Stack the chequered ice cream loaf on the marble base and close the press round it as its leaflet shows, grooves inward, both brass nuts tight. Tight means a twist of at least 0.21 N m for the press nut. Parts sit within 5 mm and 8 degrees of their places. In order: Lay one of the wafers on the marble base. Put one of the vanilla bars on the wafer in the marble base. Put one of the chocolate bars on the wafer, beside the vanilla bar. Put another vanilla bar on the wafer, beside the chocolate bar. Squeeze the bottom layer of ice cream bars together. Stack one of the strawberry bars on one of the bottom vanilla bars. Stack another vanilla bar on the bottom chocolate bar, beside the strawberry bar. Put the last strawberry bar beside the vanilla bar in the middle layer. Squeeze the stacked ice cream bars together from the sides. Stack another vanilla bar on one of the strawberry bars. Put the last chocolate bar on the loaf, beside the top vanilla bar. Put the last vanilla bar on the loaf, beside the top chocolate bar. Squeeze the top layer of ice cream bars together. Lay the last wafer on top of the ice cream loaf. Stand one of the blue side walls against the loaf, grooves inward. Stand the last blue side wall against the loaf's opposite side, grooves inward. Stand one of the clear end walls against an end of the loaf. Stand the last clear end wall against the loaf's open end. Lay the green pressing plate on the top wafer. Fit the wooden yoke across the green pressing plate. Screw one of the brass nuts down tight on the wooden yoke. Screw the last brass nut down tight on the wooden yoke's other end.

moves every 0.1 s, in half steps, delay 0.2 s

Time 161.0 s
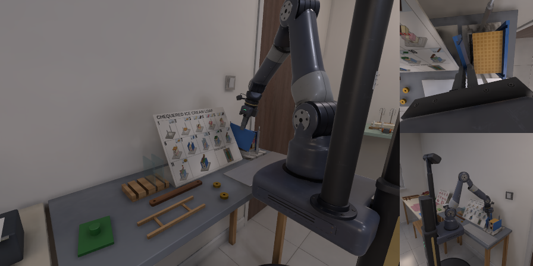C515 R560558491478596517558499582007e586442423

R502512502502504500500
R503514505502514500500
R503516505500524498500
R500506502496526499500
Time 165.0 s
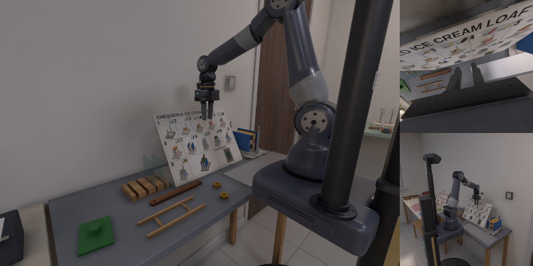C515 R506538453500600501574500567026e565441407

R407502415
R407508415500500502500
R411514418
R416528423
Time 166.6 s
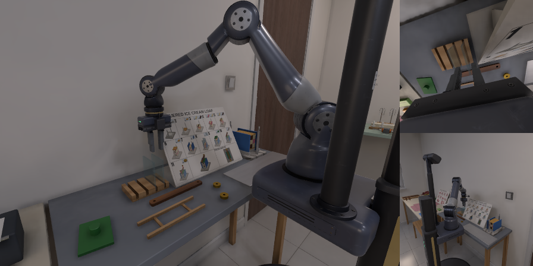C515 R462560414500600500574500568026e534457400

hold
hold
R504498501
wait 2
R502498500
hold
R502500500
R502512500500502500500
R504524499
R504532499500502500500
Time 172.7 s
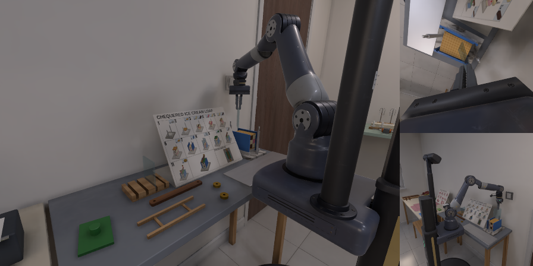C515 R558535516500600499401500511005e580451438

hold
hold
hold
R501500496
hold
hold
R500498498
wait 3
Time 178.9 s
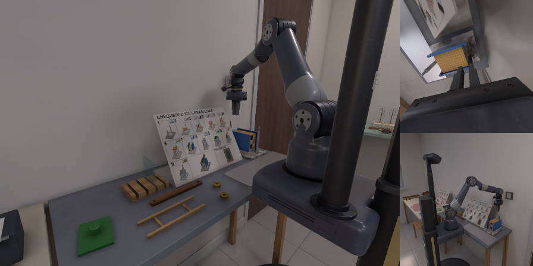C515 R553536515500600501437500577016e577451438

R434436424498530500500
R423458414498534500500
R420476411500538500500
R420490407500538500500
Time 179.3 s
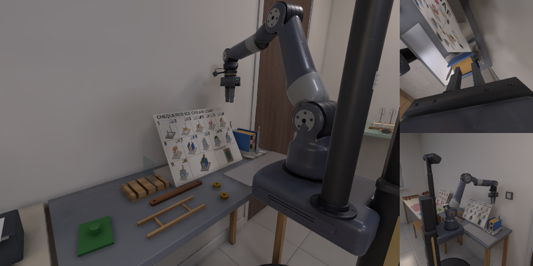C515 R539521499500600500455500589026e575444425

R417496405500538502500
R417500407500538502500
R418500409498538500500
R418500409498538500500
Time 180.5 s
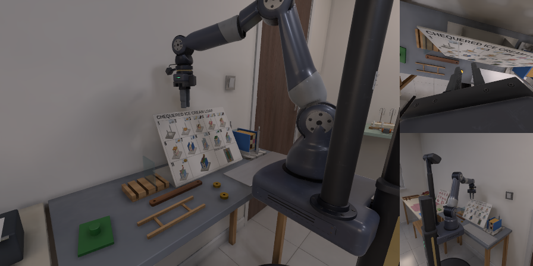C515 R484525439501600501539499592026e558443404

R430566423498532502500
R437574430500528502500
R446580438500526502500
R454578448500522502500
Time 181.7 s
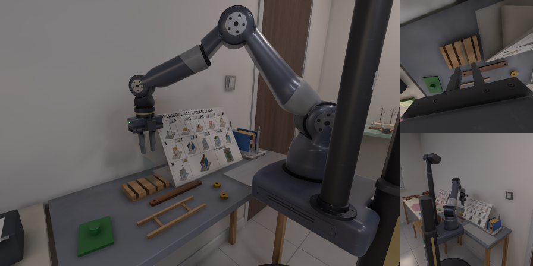C515 R456560408500600500575499567026e529461397

R502498500
hold
R502498500
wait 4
R504498503
hold
hold
hold
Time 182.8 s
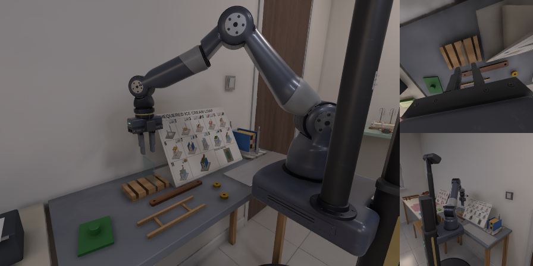C515 R456560409500600500575500567026e529461397

R502510502
R501524504
R501532504
R500530502
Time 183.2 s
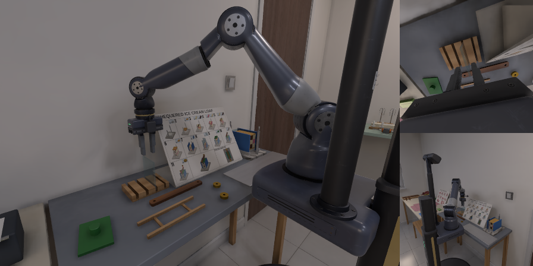C515 R456563409500600500575500567026e528462398

R500524502
R502514500500500502474
hold
hold
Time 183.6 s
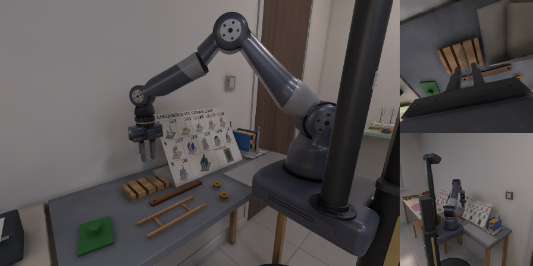C515 R455569410500600500575500567020e526465398

hold
hold
hold
hold
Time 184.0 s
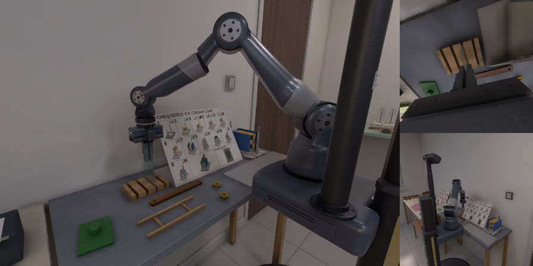C515 R455569409500600500575500567005e526465398

hold
R502482500
R504462501
R509430506500496500500
R514402511500494500500
R520384514500490500500
R526378517500486500500
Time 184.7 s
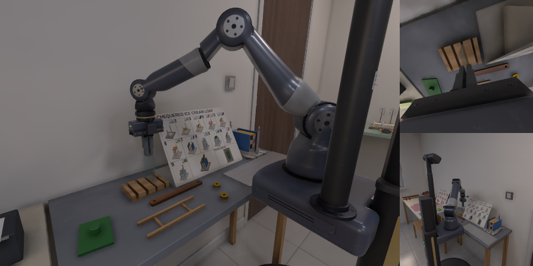C515 R456558410500600500573500568005e532459398

R529376521500486500500
R531378521500484500500
R536382524500480498500
R543386532500476498500
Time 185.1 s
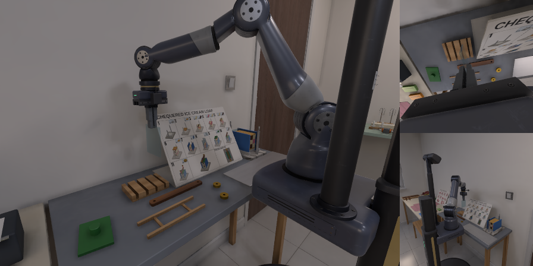C515 R463528415499600500565501576005e544450398

R557396544500470500500
R572414553500462500500
R587444563500454500500
R597474571500446498500
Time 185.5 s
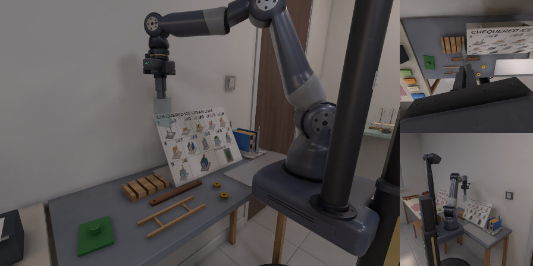C515 R472508422499600500549500587005e556443399

R601498574500444498500
R601514576500444500500
R603524576500444500500
R601528574500444500500
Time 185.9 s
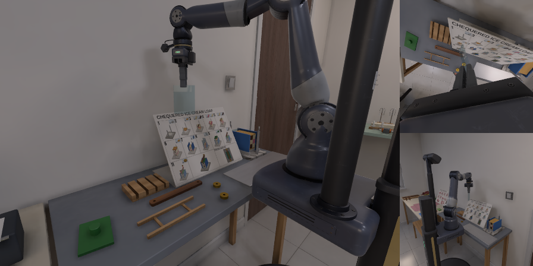C515 R493503438499600500511500599005e571438400

R601532574500444498500
R599536576500444498500
R597538573502444500500
R597540573502446500500
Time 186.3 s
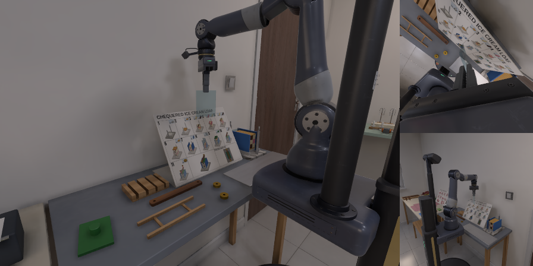C515 R517511456500600499464501593005e579436401

R597540573502446500500
R599542576500446500500
R597542573500446498500
R595542573502446498500
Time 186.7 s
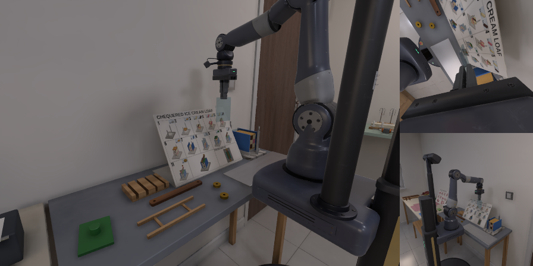C515 R536518470499600499433500574005e583436404

R593540571502448500500
R592540568502448500500
R579534560502454498500
R567530550500462498500
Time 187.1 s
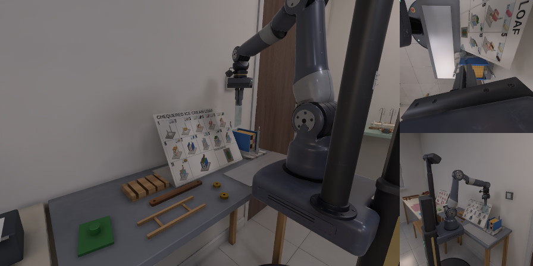C515 R559528487499600500407499538005e585438413

R554524542500470500500
R541518533502478500500
R529512521502484500500
R516506511500490500500
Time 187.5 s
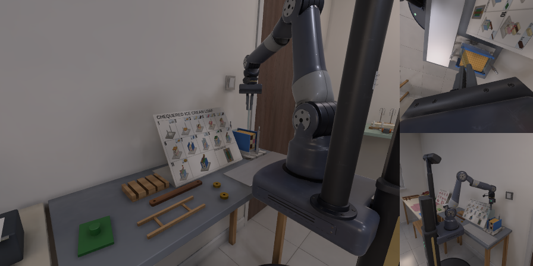C515 R571534497499600500401499515005e587441421

R507502505
hold
hold
R500498498
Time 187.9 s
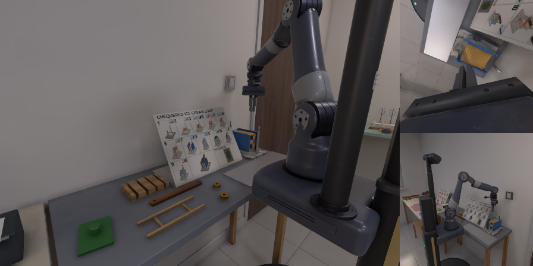C515 R573535498500600500401500511005e587441423

hold
hold
hold
hold
hold
R500500498
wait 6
R496508499
R494516497
R496518497
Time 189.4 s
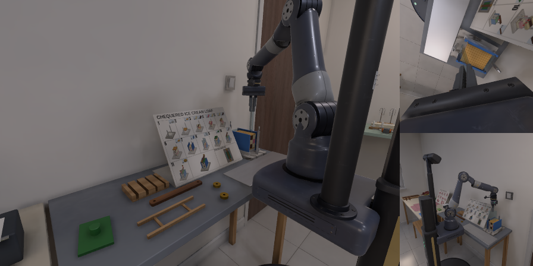C515 R573536498500600500401500511005e587441423

R500516498
R502512500
R502508498500506500500
R503502494500528500500
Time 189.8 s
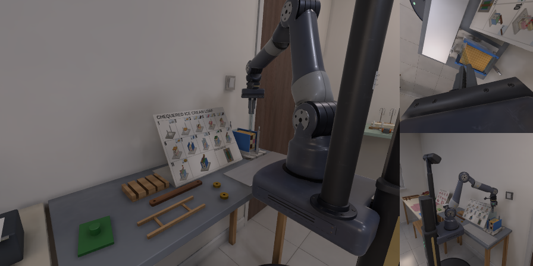C515 R572539498500600500401500511005e587442424

R505498493502550498500
R508498491502558498500
R508500491500558500500
R508498491500552500500
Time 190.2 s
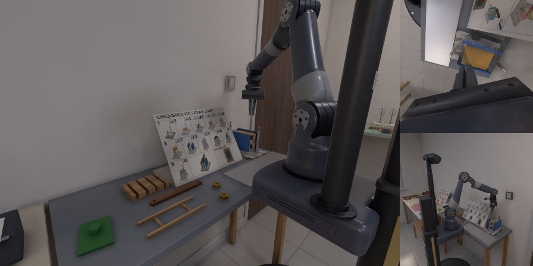C515 R573540497500600501409500541005e587442423

R507498493500544500500
R505498495500532500500
R505498497500524500500
R503498496500518500500
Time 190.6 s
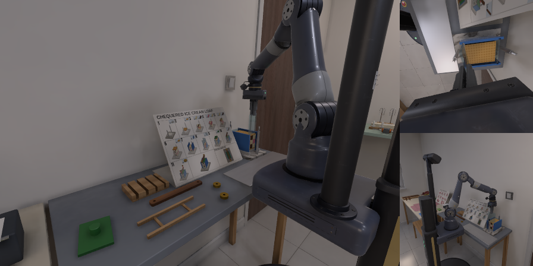C515 R574540496500600500426500567005e587441422

R503500496500514500500
R502502498500504500500
R502504498500496500500
R500508498
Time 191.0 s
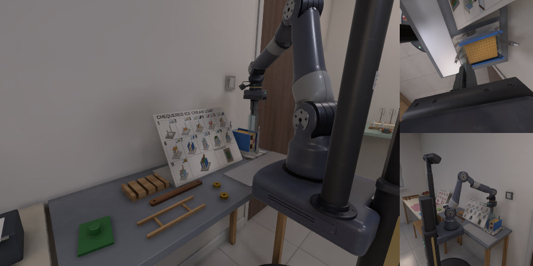C515 R575540495500600500434500575005e588441422

R500512498
hold
hold
hold
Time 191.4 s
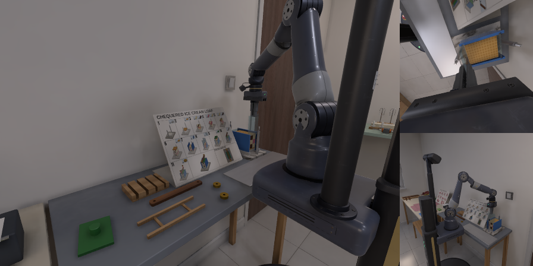C515 R575542495500600500433500574005e587441422

R502514500
R500532498
R500556498498500500500
R500570498498500498500
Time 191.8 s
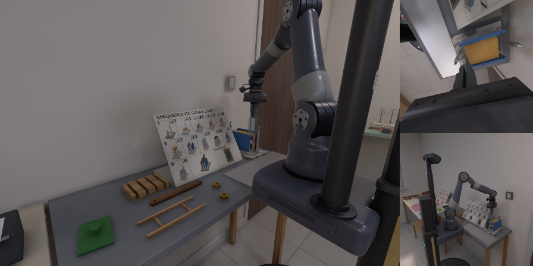C515 R575547495500600500433500574005e587442424

R500566498498500498500
R498550498
R500542498
R500536498
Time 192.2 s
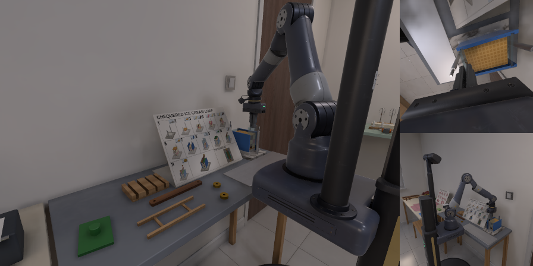C515 R575560495501600499433501574005e586446432

R500528500502500500500
R500520500502500502500
R500510500
hold
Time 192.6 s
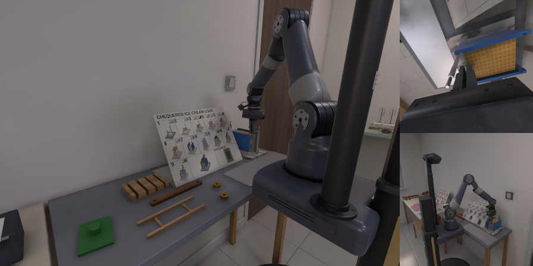C515 R575566495500600500433500574005e585448435

hold
R500500500500500500510
R500500500500500500509
hold
hold
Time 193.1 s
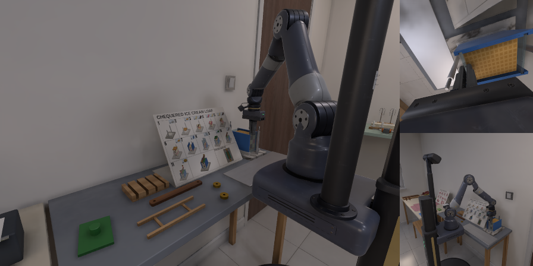C515 R575566495500600500433500574014e585448436

R500492498
R500480498
R497472495
R492474488500502500500
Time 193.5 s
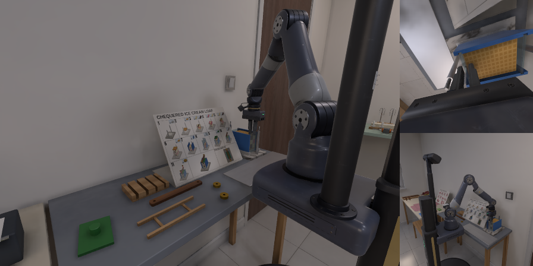C515 R575565495500600500433500574014e585448434

R473486469500506500500
R449498445500510500500
R428506423500512500500
R417512413500514500500
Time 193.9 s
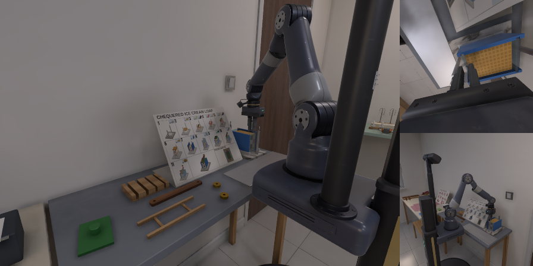C515 R570561490500600500435500576014e583445429

R412514408500516500529
R411514406500516500500
R413514406500516502500
R411514404500518502500
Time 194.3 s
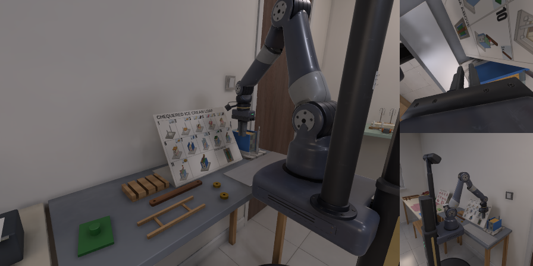C515 R552564471501600500444500583019e576442420

R413514406500518502500
R411514406498516502500
R410514408498516502500
R410516408500516500500
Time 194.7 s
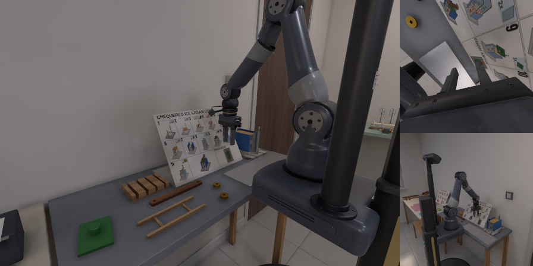C515 R529567448500600501457500590043e567442412

R408514407500516500500
R408514407498516502500
R410514408498518502500
R411514406500518502500
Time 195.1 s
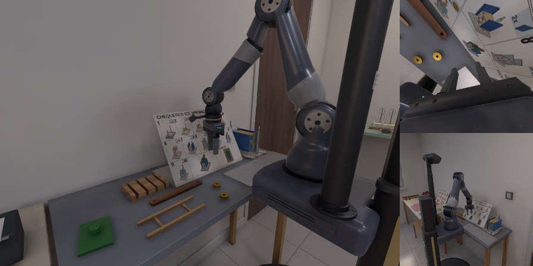C515 R512570430501600501467500594043e555445406

R411514406500516502500
R410516408498516502500
R408516407498516502500
R410514410500516502500
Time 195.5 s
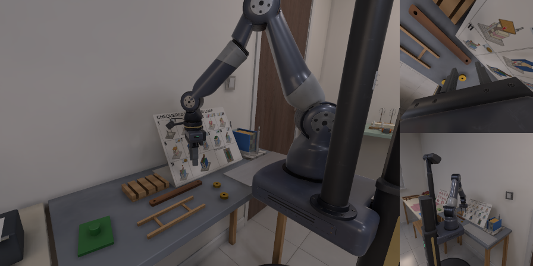C515 R490574407501600500481500598043e543450397

R408514407500516502500
R408514407500516502500
R410514408498516500500
R410514408498518500500
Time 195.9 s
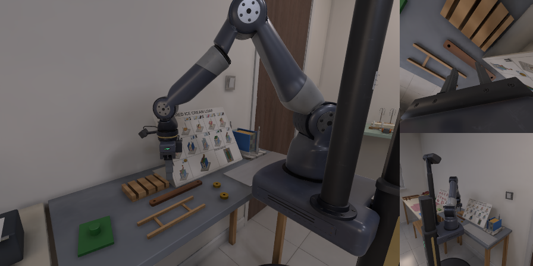C515 R470577387500600501493499600043e530460387

R412514410500516502500
R414514410500516502500
R421512417500514502500
R431510429500512502500
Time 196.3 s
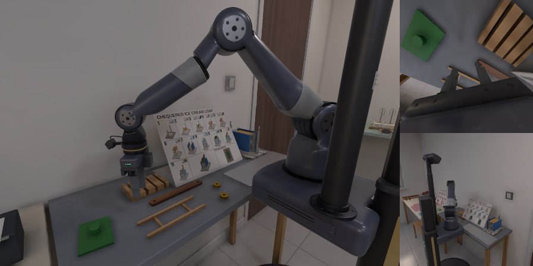C515 R450581366501600500506500600043e519474376

R443508442500510502500
R455506454498508502500
R469504468498506502500
R479502478500504502500
